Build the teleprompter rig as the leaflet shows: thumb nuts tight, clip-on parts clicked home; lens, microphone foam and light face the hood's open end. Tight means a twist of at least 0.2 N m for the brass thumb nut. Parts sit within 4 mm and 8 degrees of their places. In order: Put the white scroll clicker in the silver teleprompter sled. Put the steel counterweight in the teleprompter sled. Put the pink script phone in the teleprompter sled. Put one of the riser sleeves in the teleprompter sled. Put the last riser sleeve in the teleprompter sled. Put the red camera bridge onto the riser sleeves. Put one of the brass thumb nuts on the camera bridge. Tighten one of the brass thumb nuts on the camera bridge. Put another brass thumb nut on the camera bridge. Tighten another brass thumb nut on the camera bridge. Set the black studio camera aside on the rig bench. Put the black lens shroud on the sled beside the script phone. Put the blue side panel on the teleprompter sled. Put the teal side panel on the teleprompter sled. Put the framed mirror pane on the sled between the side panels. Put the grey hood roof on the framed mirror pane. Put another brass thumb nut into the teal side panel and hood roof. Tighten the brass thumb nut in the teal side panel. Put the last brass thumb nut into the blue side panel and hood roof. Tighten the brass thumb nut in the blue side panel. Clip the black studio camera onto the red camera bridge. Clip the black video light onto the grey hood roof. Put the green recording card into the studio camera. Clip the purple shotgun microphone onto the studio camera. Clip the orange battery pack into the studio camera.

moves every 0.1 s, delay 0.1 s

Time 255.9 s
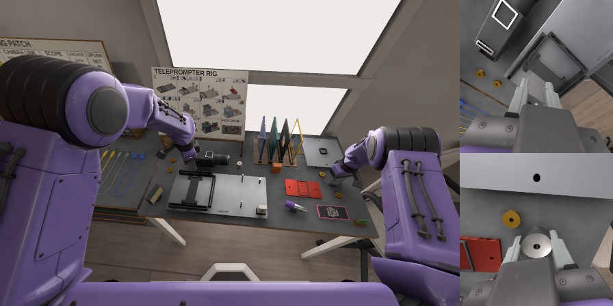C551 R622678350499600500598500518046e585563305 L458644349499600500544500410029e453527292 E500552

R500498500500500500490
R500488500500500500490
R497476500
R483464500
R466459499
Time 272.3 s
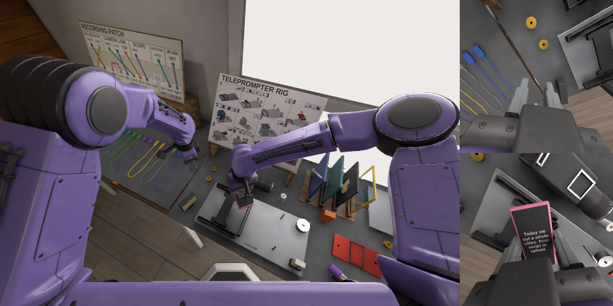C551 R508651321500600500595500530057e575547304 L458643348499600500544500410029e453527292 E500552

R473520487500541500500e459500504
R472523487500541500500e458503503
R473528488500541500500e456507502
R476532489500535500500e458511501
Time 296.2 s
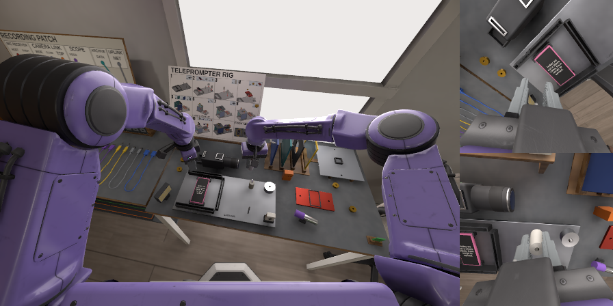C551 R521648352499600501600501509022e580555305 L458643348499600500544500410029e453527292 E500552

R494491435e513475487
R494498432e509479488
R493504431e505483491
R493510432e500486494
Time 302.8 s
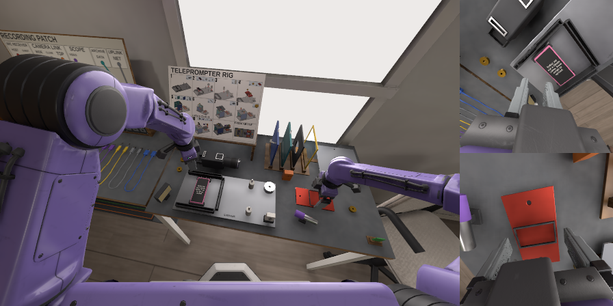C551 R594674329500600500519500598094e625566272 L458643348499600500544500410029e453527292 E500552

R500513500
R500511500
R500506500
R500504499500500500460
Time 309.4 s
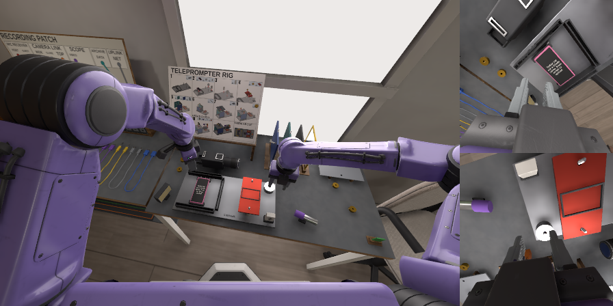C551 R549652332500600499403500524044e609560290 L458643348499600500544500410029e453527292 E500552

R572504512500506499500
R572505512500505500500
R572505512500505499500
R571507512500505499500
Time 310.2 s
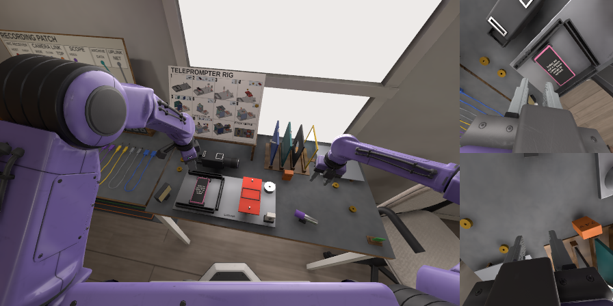C551 R595657340500600499406500535044e625566271 L458643348499600500544500410029e453527292 E500552

R568525511501505499500
R564528511500505499500
R551529509500504499500
R536528507
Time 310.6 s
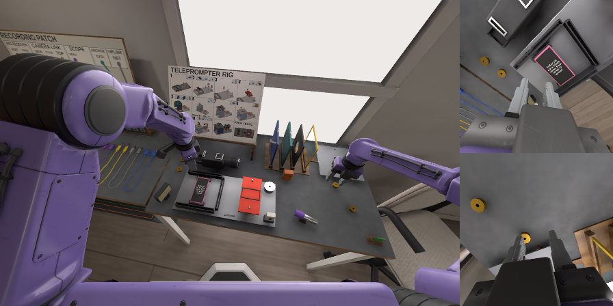C551 R616665344500600499409500540044e625569271 L458643348499600500544500410029e453527291 E500552

R519519504
R509510502
R502503501
R500500500501501500500
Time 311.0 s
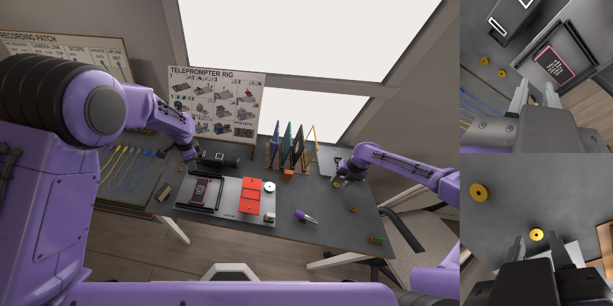C551 R623671345500600499409501542044e623572274 L458643348499600500544500410029e453527291 E500552

R499500500
hold
hold
R500505500500493500500
R500510500500488500500
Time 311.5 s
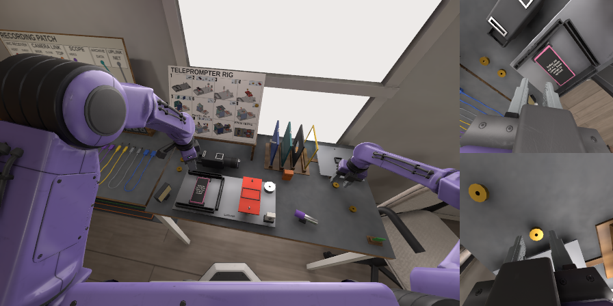C551 R623671345500600500409500542044e623572274 L458643348499600500544500410029e453527291 E500552

R500515500500486500500
R500516500500489500500
R500513500
R500510500
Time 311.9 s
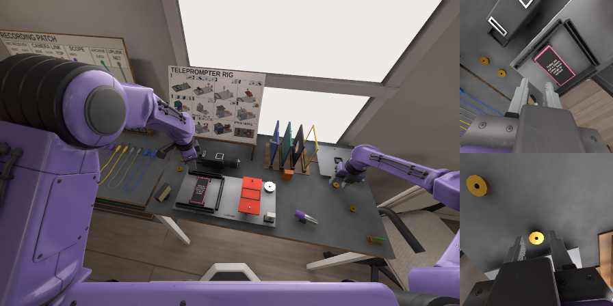C551 R623675345500600500405500531044e623574276 L458643348499600500544500410029e453527291 E500552

R499506500
R500504500
R500502500
hold
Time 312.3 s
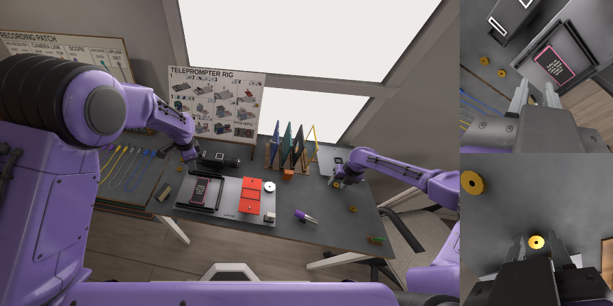C551 R623678345500600500404500528044e622575277 L458643348499600500544500410029e453527291 E500552

hold
R500500500500500500460
R500500500500500500460
R500500500500500500471
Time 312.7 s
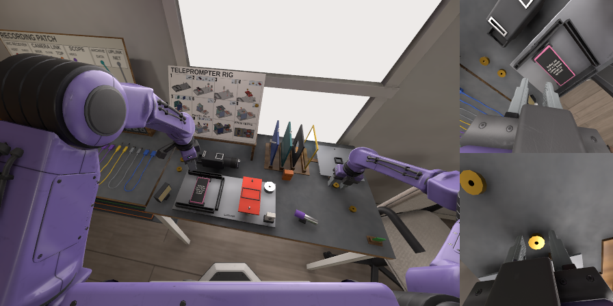C551 R623678345500600500404500528029e622575277 L458643348499600500544500410029e453527291 E500552

hold
R499498500
R498487499e505496491
R494475499500499500500
R480463499500496500500
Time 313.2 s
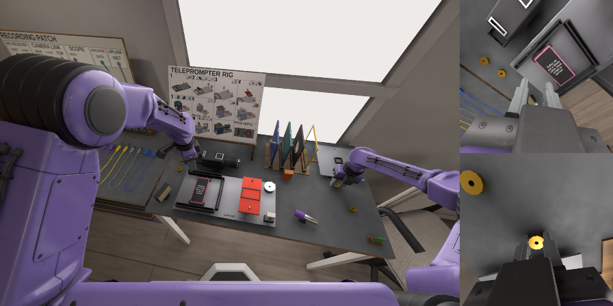C551 R623678345500600500404500528025e622575276 L458643348499600500544500410029e453527291 E500552

R464457499500493500500
R450457499500491500500
R442459498500490500500
R438462498499489500500
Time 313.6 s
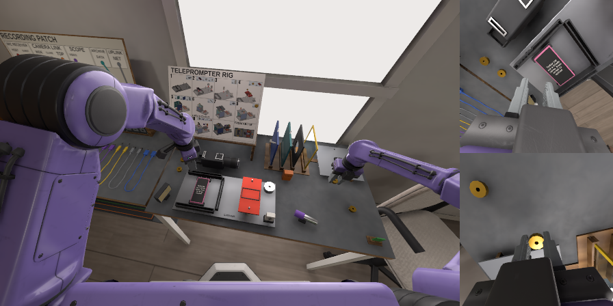C551 R614666345500600501403500523025e625570272 L458643348499600500544500410029e453527292 E500552

R436466498499488500500e496488506
R434471498499488500500e492490513
R431478498500488500500
R429485498500488501500
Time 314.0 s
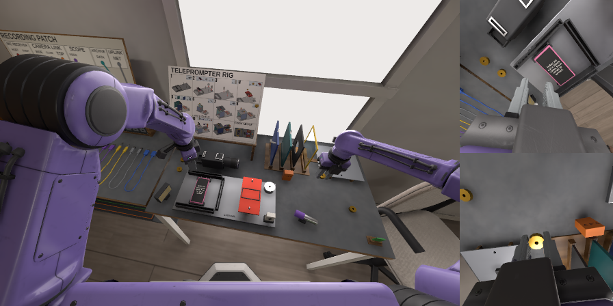C551 R594654344501600500401501510025e624566273 L458643348499600500544500410029e453527292 E500552

R428490498500487501500
R428494498499487501500
R428495498500487500500e472493533
R428495498500487500500e469495533
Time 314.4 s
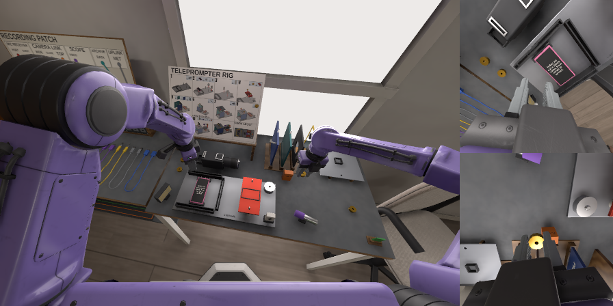C551 R572650344500600500400500496025e618562282 L458643348499600500544500410029e453527292 E500552

R427495497500487500500e467496532
R427495497500487501500
R428496498500487501500
R429502498500487501500
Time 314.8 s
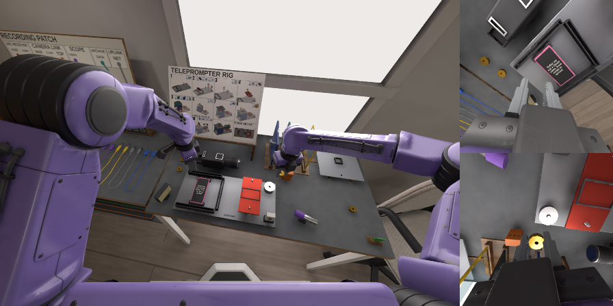C551 R545649343500600500402501480025e603560295 L458643348499600500544500410029e453527292 E500552

R432509498500488500500e453506529
R448518498500491500500
R467523499
R485519499501498501500
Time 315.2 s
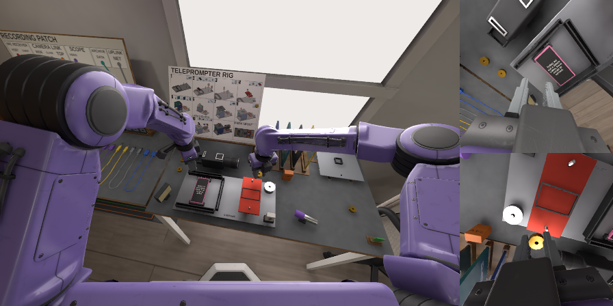C551 R527651342501600500405501469025e592561302 L458643348499600500544500410029e453527292 E500552

hold
R500504500
hold
hold
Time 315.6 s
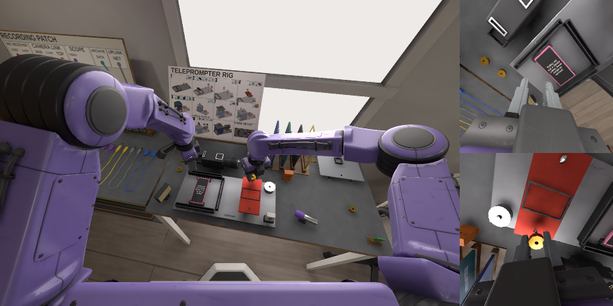C551 R523656342500600500406500467025e588564304 L458643348499600500544500410029e453527292 E500552

hold
R501501500
R501503500500499500500
R501505500
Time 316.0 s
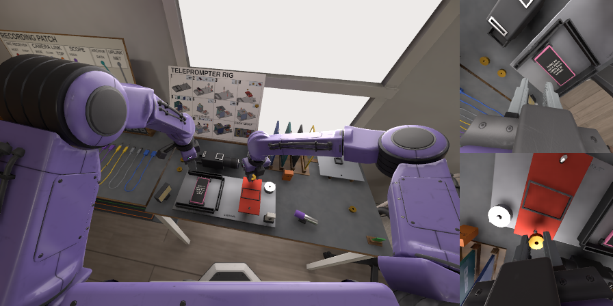C551 R523656342500600500406500467025e588564304 L458643348499600500544500410029e453527292 E500552

R500507500
R500507500
R500508500
R500507499
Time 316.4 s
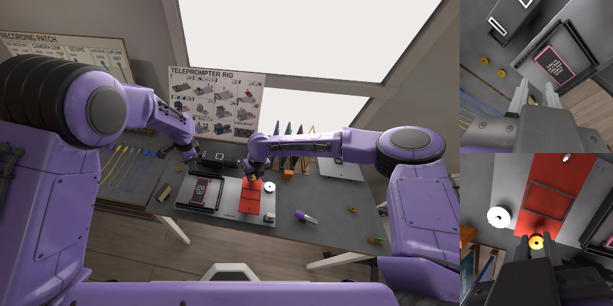C551 R523658342500600500406500466025e588565304 L458643348499600500544500410029e453527292 E500552

R500508499
R500507499
R500508500
R500506500
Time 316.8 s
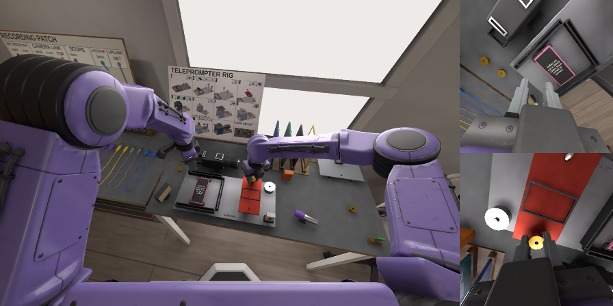C551 R523660342500600500406500466025e587566305 L458643348499600500544500410029e453527292 E500552

hold
R500500500
hold
hold
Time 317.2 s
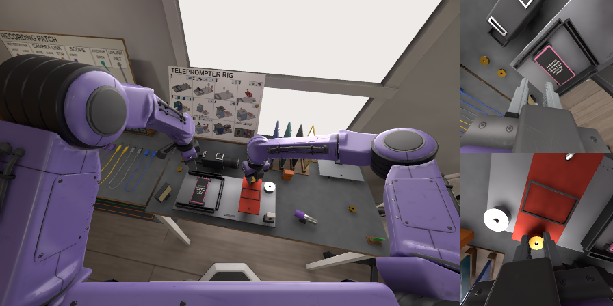C551 R523661342500600500406500466024e587567305 L458643349499600500544500410029e453527292 E500552

hold
hold
hold
R500500500500522500500
R500500500500544500500
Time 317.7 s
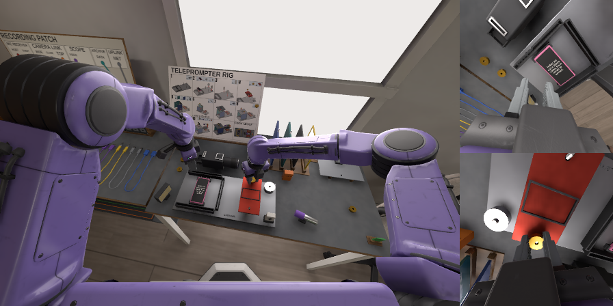C551 R523661342500600500406500466024e587567305 L458643348499600500544500410029e453527292 E500552

R500500500500562500500e494487501
R500500500500569500500
R500500500500570500500
R500500500500571501500e491485501
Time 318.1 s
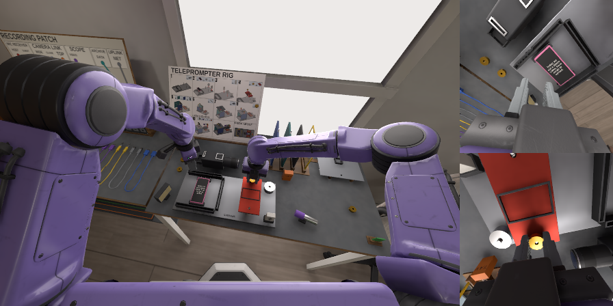C551 R523661342500600500405500531024e585563305 L458643348499600500544500410029e453527292 E500552

R500500500500571501500
R500500500500571501500
R500500500500571501500e486483501
R499500500500571501500
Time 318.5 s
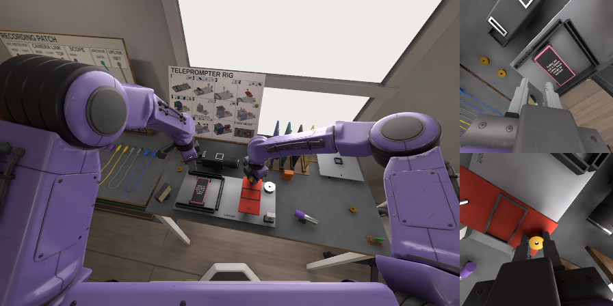C551 R523661342500600500455500589024e581558306 L458643348499600500544500410029e453527292 E500552

R499500500500571501500e485484500
R499500500500571501500
R499500501500571501500
R499500501500571501500e479483499
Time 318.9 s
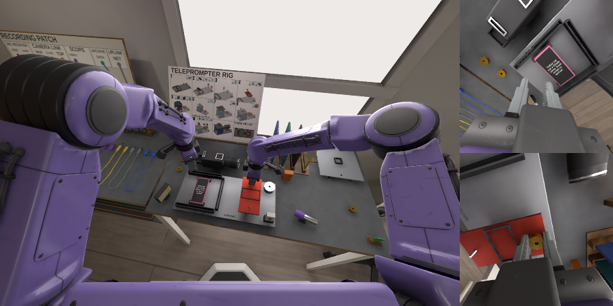C551 R523661342500600500532500595024e576552306 L458643348499600500544500410029e453527292 E500552

R500500501500571501500
R500500501500571501500
R500500501500571501500e474484497
R500500501500571500500
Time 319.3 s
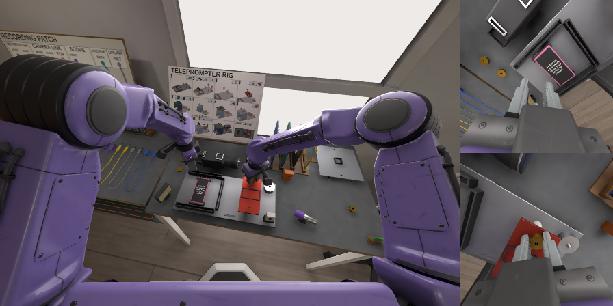C551 R523661342500600501590500543024e569546305 L458643349499600500544500410029e453527292 E500552

R500500501499571501500
R500500501500571501500e472488495
R500500501500571501500
R500500501500571501500
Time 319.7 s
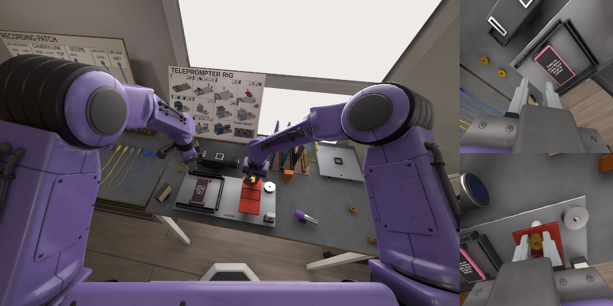C551 R523661342500600501594500466024e560541303 L458643349499600500544500410029e453527292 E500552

R500500501500571501500
R500500501500568501500e474493493
R500500501500549500500
R500500501500528500500
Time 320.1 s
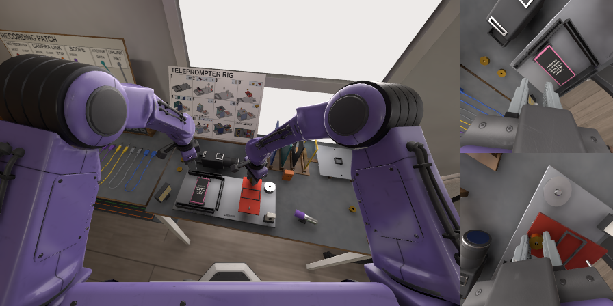C551 R523661342500600500543500410024e550538301 L458643348499600500544500410029e453527292 E500552

hold
hold
hold
hold
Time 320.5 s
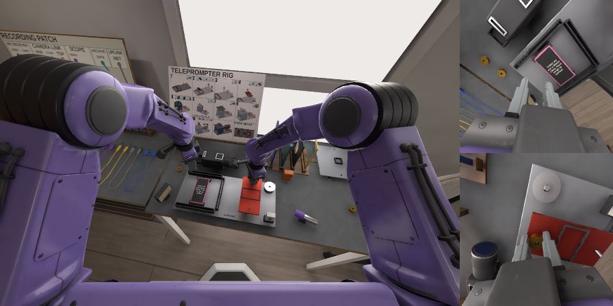C551 R523661342500600500528500404024e548538300 L458643349499600500544500410029e453527292 E500552

R500500501500500500513
hold
hold
hold
R500500499500487500500
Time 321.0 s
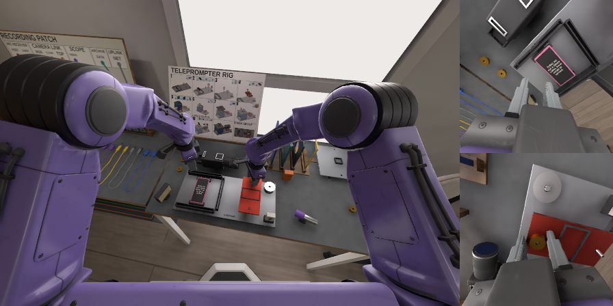C551 R523661342500600500527500404037e548538300 L458643348499600500544500410029e453527291 E500552

R500500499500465500500
R500500499500444500500e524505506
R501500500500431500500
R500500500500427500500
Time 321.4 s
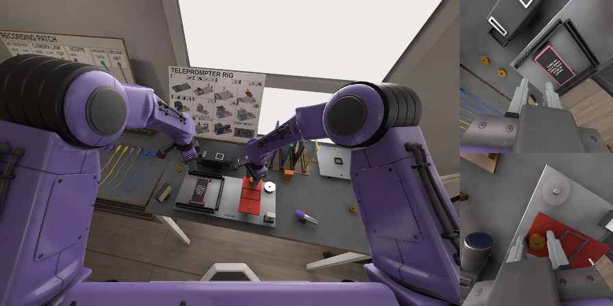C551 R523661342500600500554500416037e551538301 L458643348499600500544500410029e453527292 E500552

R500500500501426500500e532512507
R500500500501426500500
R500500500501426500500
R500500500500426499500e530517505
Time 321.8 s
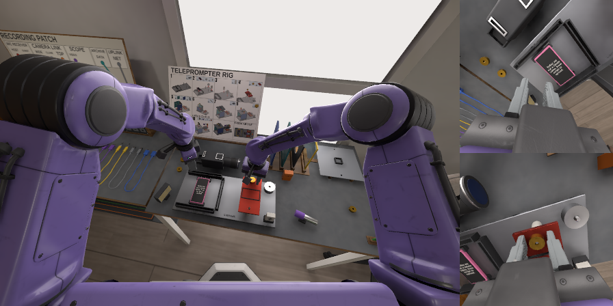C551 R523661342500600501600501493037e564543304 L458643348499600500544500410029e453527292 E500552

R500500500500426499500
R500500500500426499500
R500500501500426500500e527520502
R500499500500426500500
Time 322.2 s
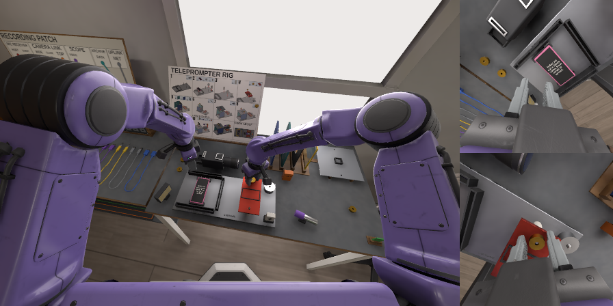C551 R523661342500600500579500561037e570547305 L458643348499600500544500410029e453527292 E500552

R500500500500426500500
R501500500501425500500e521520500
R500500500501425500500
R500500500501426500500e519520499
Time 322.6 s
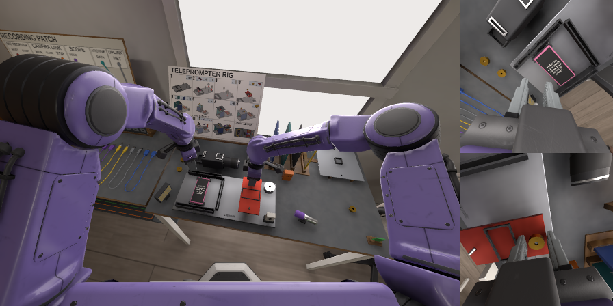C551 R523661342500600500508500600037e577553306 L458643348499600500544500410029e453527292 E500552

R500500500500426500500
R500500500500426500500
R500500500500425500500e512519499
R500500500501425500500
